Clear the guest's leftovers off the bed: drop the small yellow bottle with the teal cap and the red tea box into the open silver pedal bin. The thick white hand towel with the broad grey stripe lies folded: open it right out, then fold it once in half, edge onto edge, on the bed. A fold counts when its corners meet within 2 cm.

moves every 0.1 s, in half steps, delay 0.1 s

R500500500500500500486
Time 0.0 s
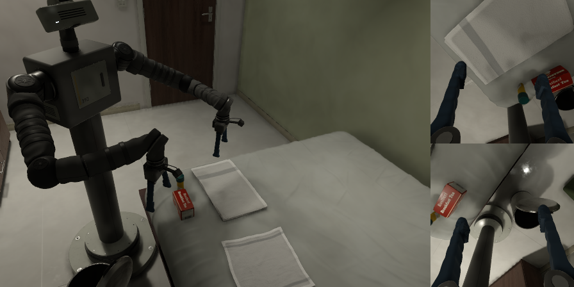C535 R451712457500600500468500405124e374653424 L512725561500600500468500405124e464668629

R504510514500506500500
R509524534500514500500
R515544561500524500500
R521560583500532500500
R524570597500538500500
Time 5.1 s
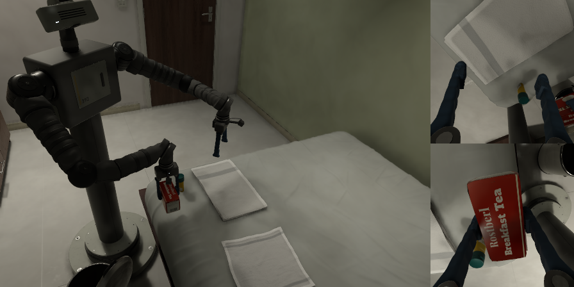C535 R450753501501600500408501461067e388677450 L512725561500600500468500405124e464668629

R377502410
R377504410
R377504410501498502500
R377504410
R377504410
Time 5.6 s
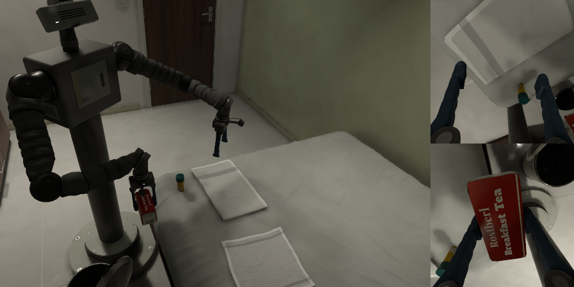C535 R423753482501600500408501461067e361675428 L512725561500600500468500405124e464668629

R378502411
R378502411
R378502411
R380502410
R378502411
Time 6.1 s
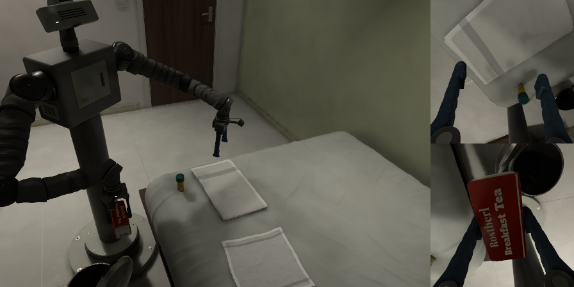C535 R402754466501600500408501460067e339669418 L512725561500600500468500405124e464669629

R380502410
R380504410
R382516414
R389534417
R409568433
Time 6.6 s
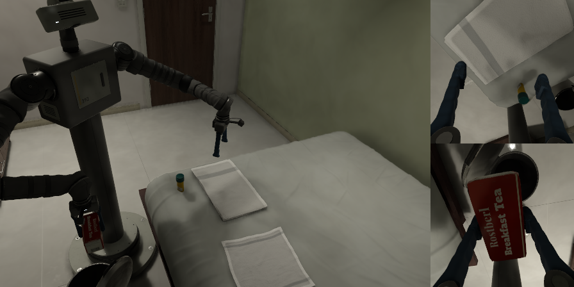C535 R379756449501600500408501460067e314656413 L512725561500600500468500405124e464668629

R434600451
R462626471498498501500
R481640488
R492646495
R497648499
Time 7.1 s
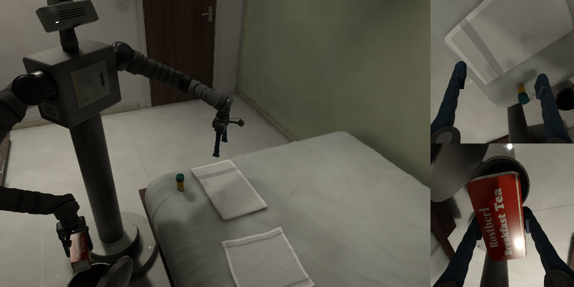C535 R368780441500600500408500460067e309661416 L512725561500600500468500405124e464668629

R498648501
R498648501e549590541
R500648500
R500646500
R500644500
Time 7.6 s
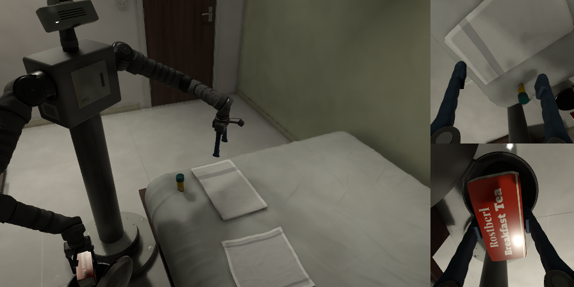C535 R368807441500600500408500460067e317675423 L512725561500600500468500405124e464668629

R498638501
R500618500
R500592500
R500556500
R500528500499500498528
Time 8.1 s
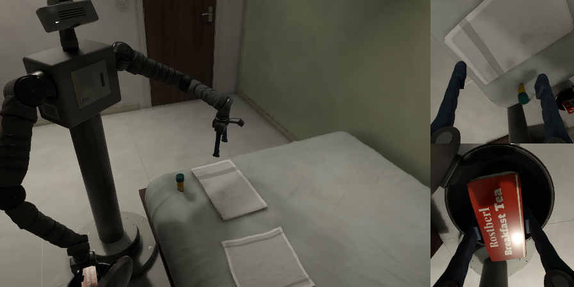C535 R368831441500600500409500460067e327692435 L512725561500600500468500405124e464668629

R500510500
R501504502500500500500
hold
hold
R499500498
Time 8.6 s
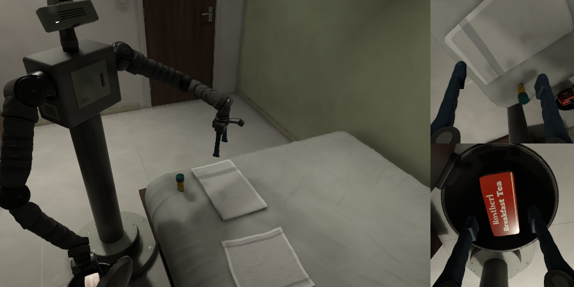C535 R368834441500600500409500460095e329695438 L512725561500600500468500405124e465668629

hold
hold
hold
hold
R500466500500500500485e487474473
R500430500
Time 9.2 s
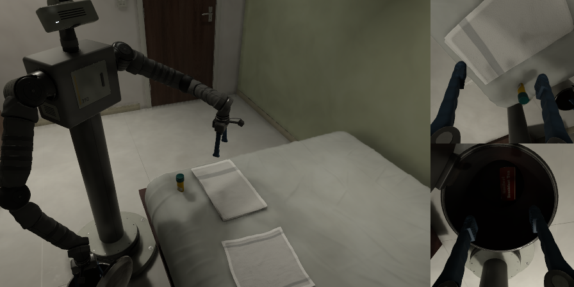C535 R368834441500600500409500460095e329695438 L512725561500600500468500405124e464668629

R500392500
R498368501
R499354503
R501348502
R501346502
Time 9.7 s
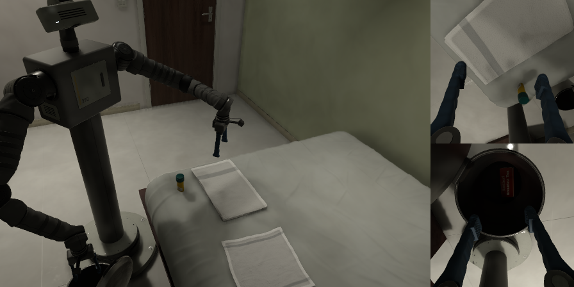C535 R368811441500600499409500460080e318678424 L512725561500600500468500405124e464668629

R501344502e454400450
R499344503e458400455
R499346503
R502346508
R509350516
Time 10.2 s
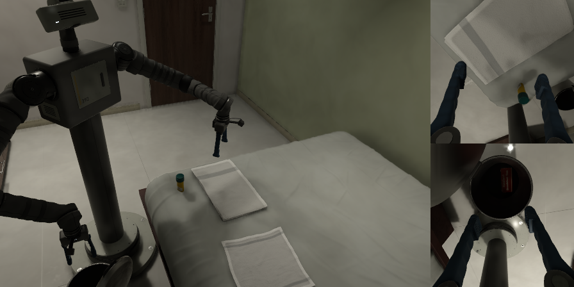C535 R368781441501600499409500460080e309659416 L512725561500600500468500405124e464668629

R525360531501498502500
R540376548501492502500
R557404566501478502500
R567432579501464502500
R582460593501456502500
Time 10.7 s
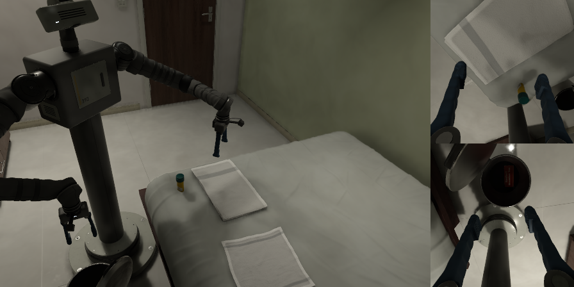C535 R374756449500600500411500454080e310654414 L512725561500600500468500405124e465668629

R593478603500452500500
R600490611500454500500e629574519
R602496614500454500500
R604498613500454500500
R602500614500454500500
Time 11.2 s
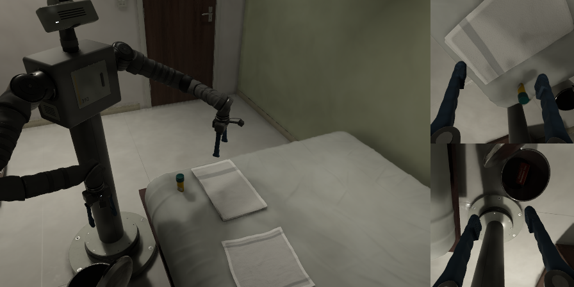C535 R390753467500600500427500431080e328665416 L512725561500600500468500405124e465668629

R603500616502454499500
R603500616502456499500 L502504503500502500460
R603498616500456500500 L507518519500510500460
R603498616500456500500 L513538539500518500460
R603498616500454500500 L521560560500530500500
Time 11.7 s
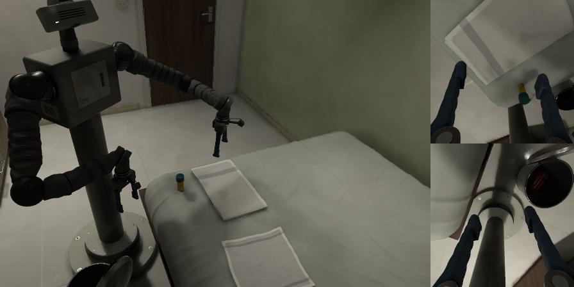C535 R411753489500600500452500412080e357676427 L512726561500600500466500406124e464669629

R603498616502454499500 L525576574500538500500
R602500614501454497500 L528586583500542500460
R602498614501456497500 L529588589499544498460
R602498614501456497500 L530590591499546498460
R603498616502456499500 L532590590499546498460
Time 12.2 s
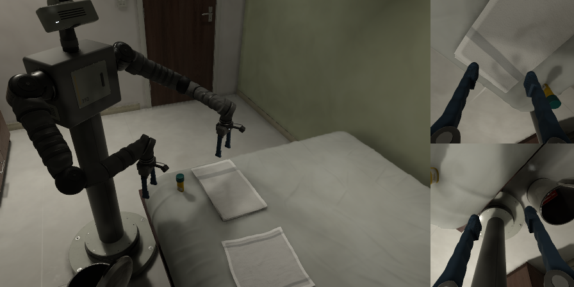C535 R431753512499600500481500402080e382679446 L517740575499600500445500416084e459673635

R603498616502456499500 L532590590499546498464
R603500616502456499500 L532590590501546497500
R600500611501456497500 L528588588501546497500
R593500603501460497500 L527582582502544499500
R577498584501466497500 L523570570500536500500
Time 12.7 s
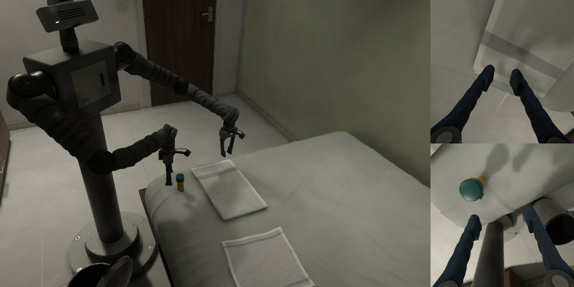C535 R451753535499600500512500401080e399678470 L523758593500600500422499437030e455677638

R559498565501474497500 L519556556500528500500
R537500539 L511536535501518497500
L507518519501510497500
R506500506
hold
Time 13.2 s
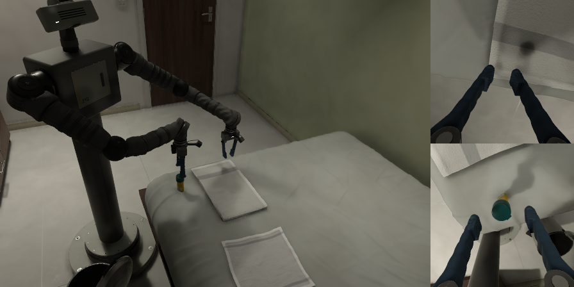C535 R463752547499600500528500404080e406676487 L527768603500600500412500453030e455679637

R500500500 L500500500
hold
R500504500500500500495
R498526501
R496554500
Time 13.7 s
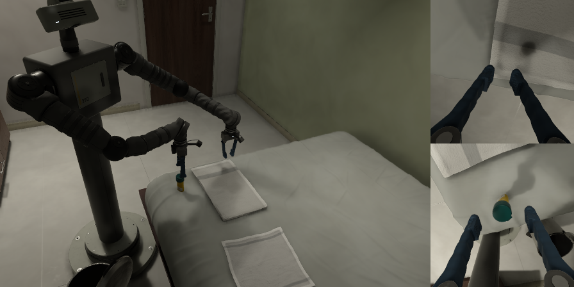C535 R463753547500600500528500404080e406676487 L527769603500600500411500453030e454679637

R494582501
R494598501
R494594501
R494580501
R497552499
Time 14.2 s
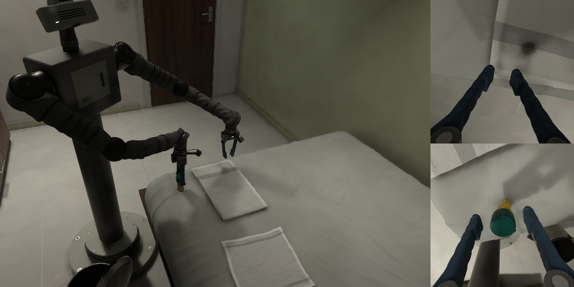C535 R462768548499600500528500404075e403681493 L527769603500600500411500453030e454679637

hold
hold
R500502500500500500490
hold
hold
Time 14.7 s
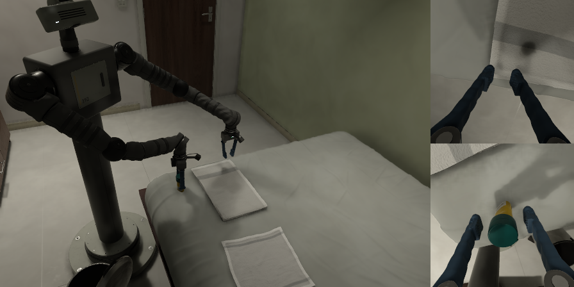C535 R462773547500600500529500404075e401683495 L527769603500600500411500453030e454679637

hold
R500500500
hold
R500500500500500500462
hold
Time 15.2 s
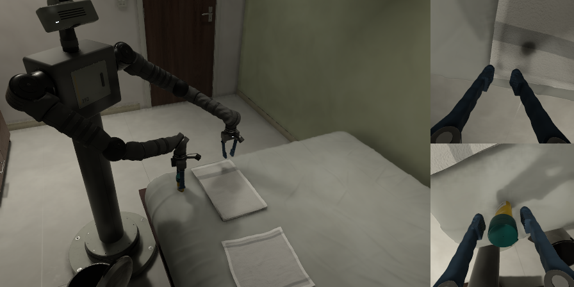C535 R462773547500600500529500404060e401683495 L527769603500600500411500453030e454679637

R498500501
hold
R500500500
hold
R502500499500500500490
hold
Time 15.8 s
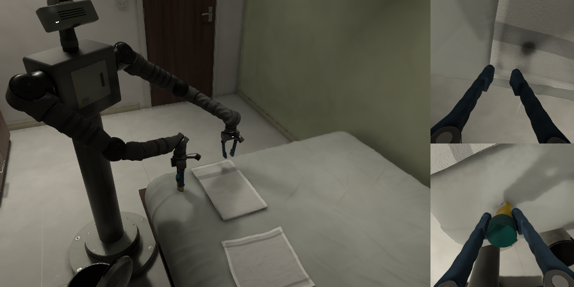C535 R461773548500600500529500404035e401683495 L527769603500600500411500453030e454679637

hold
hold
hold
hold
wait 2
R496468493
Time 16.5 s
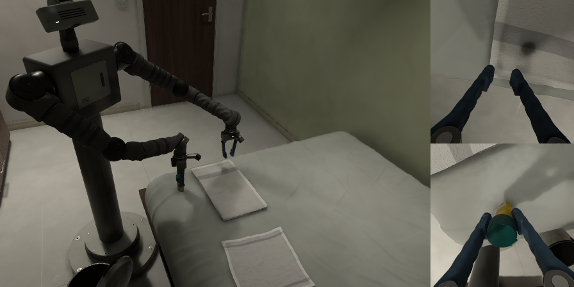C535 R462773547500600500529500404035e401683495 L527769603500600500411500453030e454679637

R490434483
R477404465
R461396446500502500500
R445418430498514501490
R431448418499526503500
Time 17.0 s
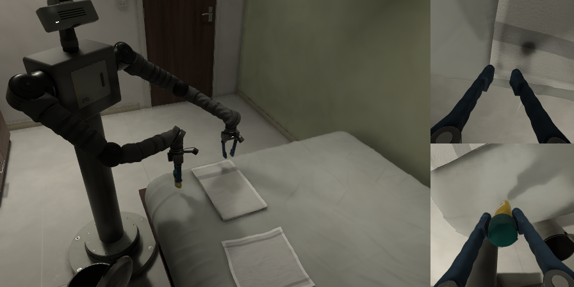C535 R458760542501600500528500404037e401681484 L527769603500600500411500453030e454679637

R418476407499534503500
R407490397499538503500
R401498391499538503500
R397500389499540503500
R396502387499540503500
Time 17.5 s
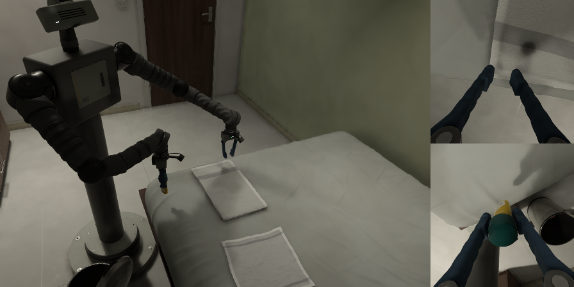C535 R439755521501600500503500400037e388682455 L527769603500600500411500453030e454679637

R396502387499540503500
R398502386499538503500
R399500388501538502500
R399500388501538502500
R398500390501538502500
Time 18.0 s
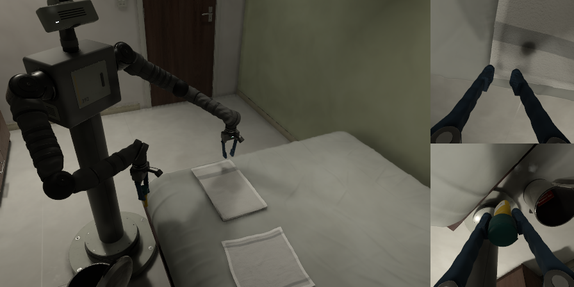C535 R422755501501600500479500402035e372680438 L527769603500600500411500453030e454679637

R398500390499538503500
R398500390498538501500
R400500389498538501500
R400500389500538500500
R400500389500538500500
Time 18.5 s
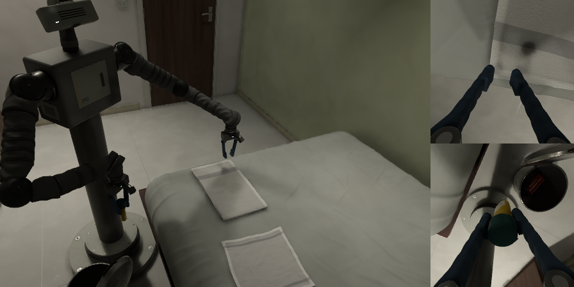C535 R402755479500600500454500411035e346674422 L527769603500600500411500453030e454679637

R399500388500538500500
R399500388498538501500
R400500389499538503500
R402506393499540503500
R407518397500542500500
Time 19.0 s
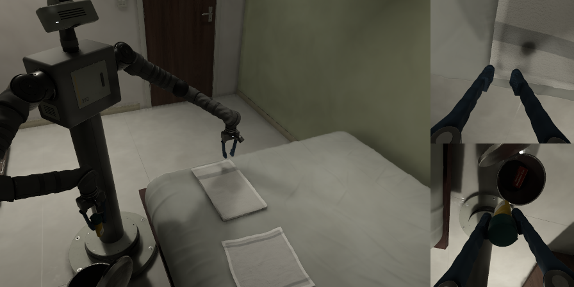C535 R382755457500600500433500426035e320661414 L527769603500600500411500453030e454679637

R420548410500534500500
R436578426500524500500
R457610451
R475630473
R489642490
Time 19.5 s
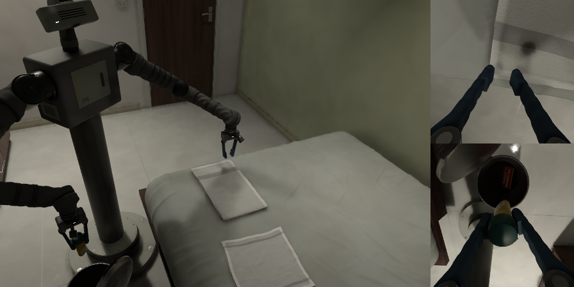C535 R368771442499600501420500440035e307655415 L527769603500600500412500453030e454679637

R496646498497500499500
R500648500
R498648501e546588538
R498648501e548588542
R498648501
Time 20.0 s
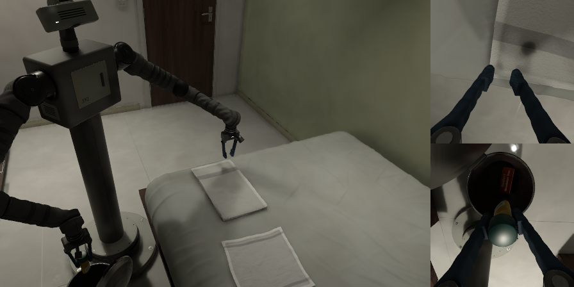C535 R368800441499600500420500440035e315673421 L527769603500600500411500453030e454679637

R500644500
R500638500
R500618500
R500594500
R500558500
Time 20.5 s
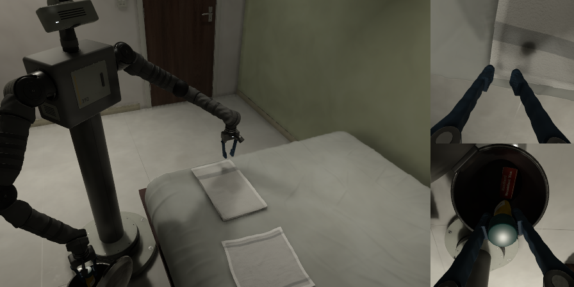C535 R368824441499600500420500440035e324687431 L527769603500600500411500453030e454679637

R500530500499500498540
R500510500499500498540
R500502500500500500540
R500500500500500500540
R502500499500500500540
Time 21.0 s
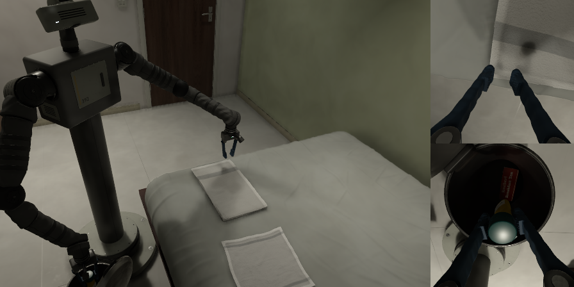C535 R368830441500600500420500440064e327692435 L527769603500600500411500453030e454679637

R501500497500500500526
hold
hold
R500500500
hold
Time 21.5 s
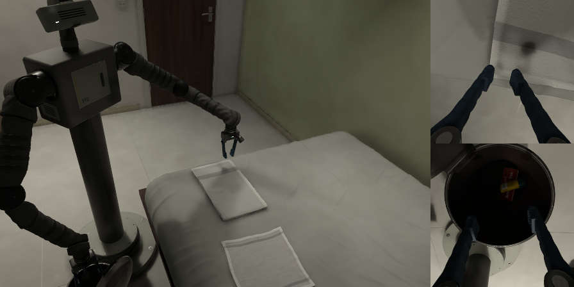C535 R368830441500600500420500440090e327692435 L527769603500600500411500453030e454679637

hold
hold
hold
hold
hold
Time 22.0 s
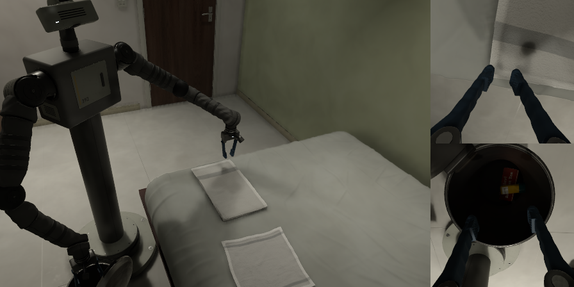C535 R368830441500600500420500440090e327692435 L527769603500600500411500453030e454679637

hold
hold
hold
hold
hold
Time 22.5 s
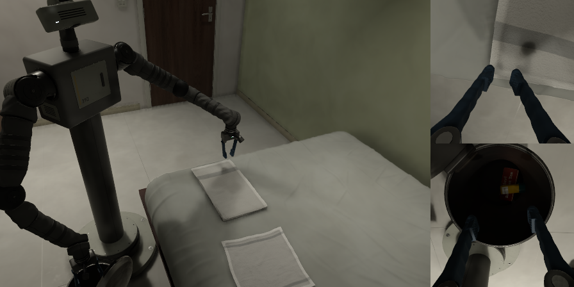C535 R368830441500600500420500440090e327692435 L527769603500600500411500453030e454679637

hold
hold
R500468500 L497524499490500494500
R500434500 L494548497481500491500
R499396498e456430440 L492564498479500492500
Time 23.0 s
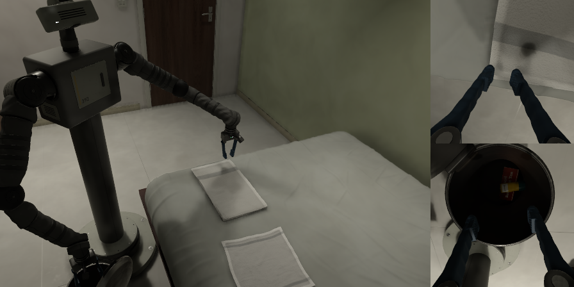C535 R368828441500600500420500440090e326692435 L527770603501600498411500453030e454679637

R500372500e452416433 L496564498484500493500
R500358500 L499558494
R498352501 L500552496496500498500
R498348501 L500538496
R498348501
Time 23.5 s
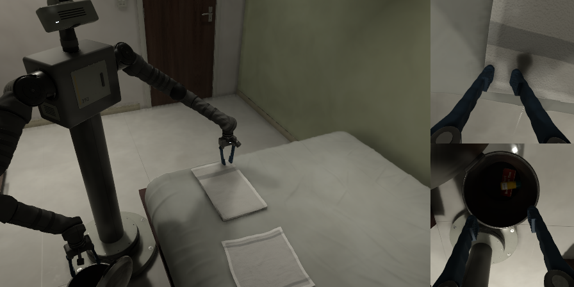C535 R368802441500600499420500440090e317676423 L526782602504599489411499454030e451684636

R498348501
R499350503
R498352501
R498358501
R500378500
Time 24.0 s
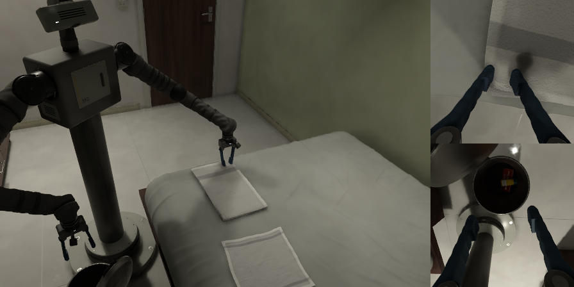C535 R368773441501600499420500440090e307658416 L526783602505599489411499454030e451685635

R499404503
R499440503
R498468501
hold
hold
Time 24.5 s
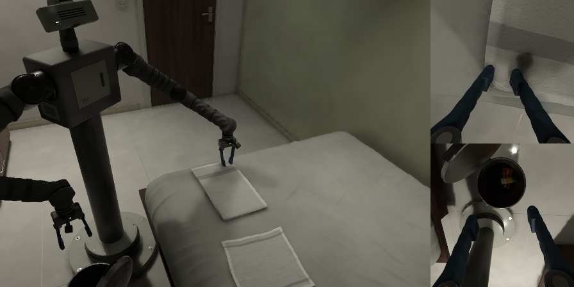C535 R367758441500600500420500440090e302648414 L526783602505599489411499454030e451685635

hold
hold
L500502500500500500491
L500502500500500500490
L500502500500500500490
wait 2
L498502501500500500490
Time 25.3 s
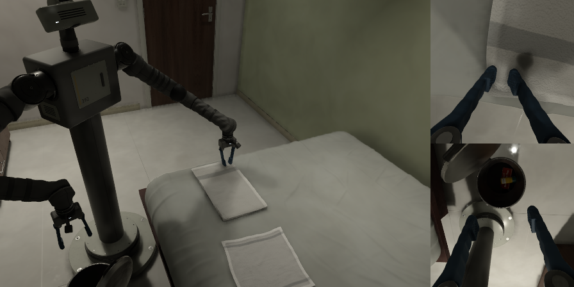C535 R367757441500600500420500440090e302648414 L526783602505599489411499454020e451685635

L500502500500500500490
L500502500500500500490
L500502500500500500490
L498502501500500500494
L498502501500500500495
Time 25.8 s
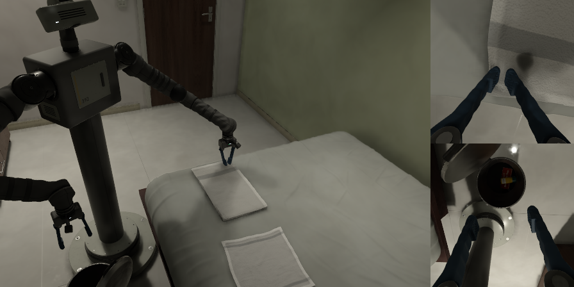C535 R367757441500600500420500440090e302648414 L526784602505599489411499453005e451685634

L497496499
L491470496
L482442490
L476424486
L474424487
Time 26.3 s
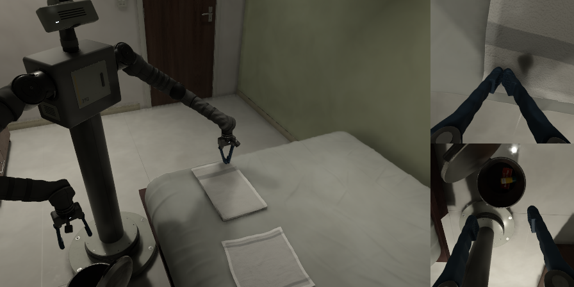C535 R368757441500600500420500440090e302648414 L525779601505599489412500453000e450684638

L481446491
hold
hold
hold
L500498500
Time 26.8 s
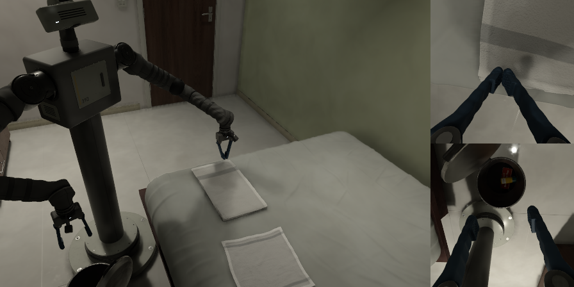C535 R367757441500600500420500440090e302648414 L521770600505599489411499453000e448681646

hold
L500498500500500500535
L500500500
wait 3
L500500500
hold
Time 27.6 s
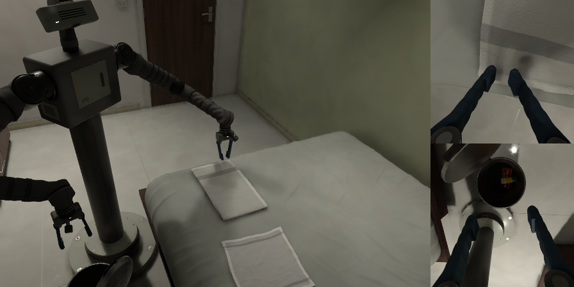C535 R367757441500600500420500440090e302648414 L521770600505599489411499453035e448680646

hold
L502504499
L516520495
L530540492
L533552490
L526556489
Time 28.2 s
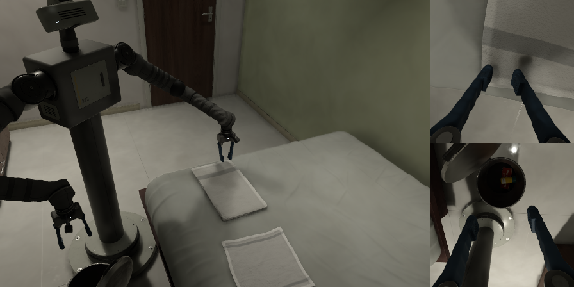C535 R367757441500600500420500440090e302648414 L524774599505599489411499454035e449681643

L516556491
L509552492
L504538495
hold
hold
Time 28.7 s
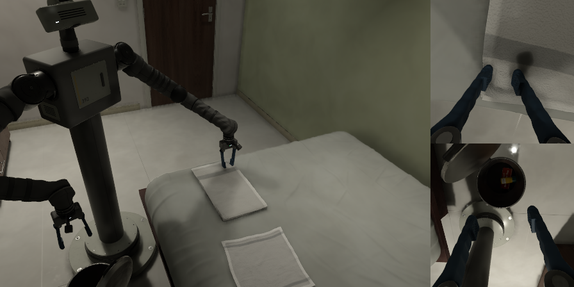C535 R367757441500600500420500440090e302648414 L527783598505599489411499454035e452685631

hold
L500504500
hold
L500504500500500500490
L500502500
L500500500500500500490
L500502500500500500490
L500502500500500500490
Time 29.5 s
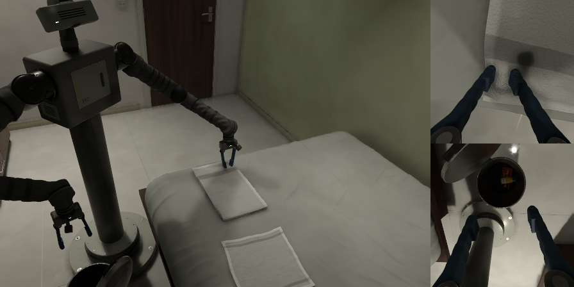C535 R367757441500600500420500440090e302648414 L527783598505599489411499454025e452685631

L500504500500500500490
L498504501500500500492
L498504501500500500493
L498506501
hold
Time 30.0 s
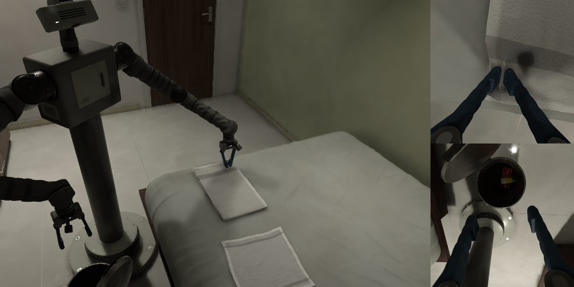C535 R367757441500600500420500440090e302648414 L527784598505599489411499454005e452685631

hold
hold
L497498499500500500490
L490472494
L479442492
L473420490
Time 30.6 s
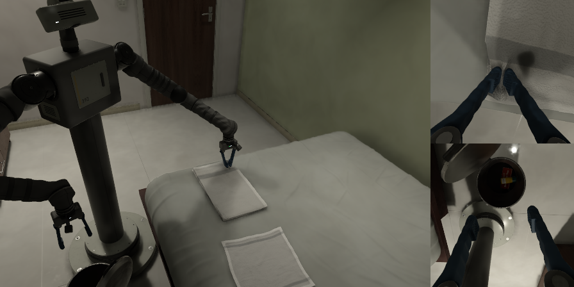C535 R368757441500600500420500440090e302648414 L527782597505599489411500454004e451685634

L472418488
L481440491
hold
hold
hold
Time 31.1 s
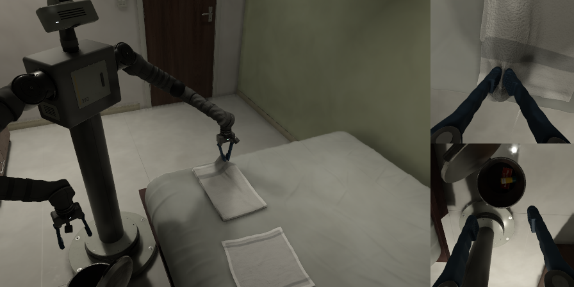C535 R367757441500600500420500440090e302648414 L523770595506599489411500454004e449682642

hold
hold
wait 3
L509524507
L518546510
L525564511
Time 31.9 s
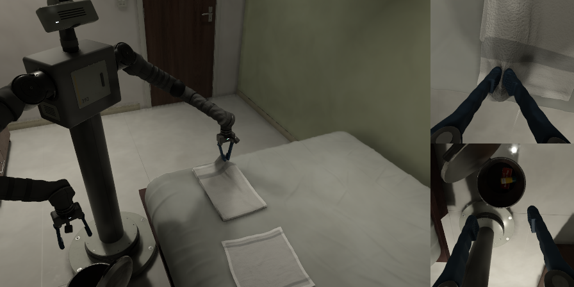C535 R367757441500600500420500440090e302648414 L523771596505599489411499454004e450682642

L525566511
L518562508
L510552506500500500510
L504534502500500500508
L501516502500500500520
